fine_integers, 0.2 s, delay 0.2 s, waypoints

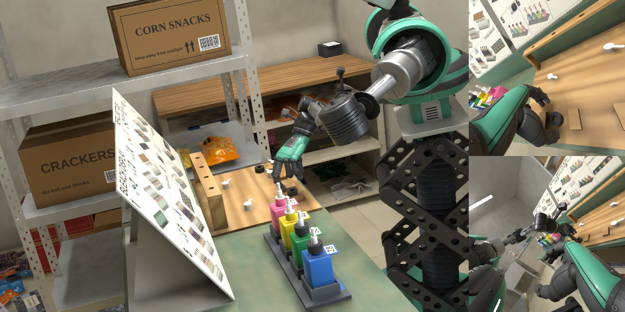R 197 -6 183, -59 80 -1, 81 59 -1, 51, tips 15 14 124, 24 80 126, 6 80 125, -10 40 66, -21 39 60. L 400 195 57, 0 0 -100, -69 -72 0, 58, tips 15 -10 124, 24 -83 125, 6 -83 125, -10 -40 66, -21 -39 60. Base. Camera 200 1676 707, 22 -91 -34, -97 -17 -17
19729,-550,18348,-7407,-14542,-7211,5107,1505,1383,12447,2368,7983,12555,644,7996,12538,-967,3989,6606,-2150,3894,5956,39971,19497,5706,-29104,11737,-40,5798,1524,-1019,12447,2361,-8300,12514,588,-8334,12511,-987,-4027,6606,-2109,-3876,5998,0,0,0

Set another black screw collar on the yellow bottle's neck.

19767,-605,18390,-7459,-14596,-7226,5083,1530,1379,12457,2369,7998,12557,601,7970,12530,-973,4005,6609,-2137,3923,5977,40005,19300,2906,-29098,11766,-10,4684,1527,-1604,12449,2361,-7582,12517,587,-7685,12514,-993,-4033,6573,-2083,-3869,6003,6,-18,1
